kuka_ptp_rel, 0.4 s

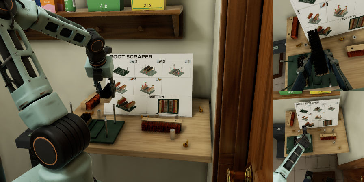R joints -95 33 -85 119 -116 -40 -50, 498 237 991, 45 22 -86, 42 -91 -1, 39. Torso joints 292. Base. Camera -380 -496 1414, 78 52 -35, 54 -84 -5

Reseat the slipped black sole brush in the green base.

PTP_REL {A1 -5.68, A2 1.54, A3 8.76, A4 12.08, A5 19.39, A6 14.24, A7 -8.76}
GRIP(27.8)
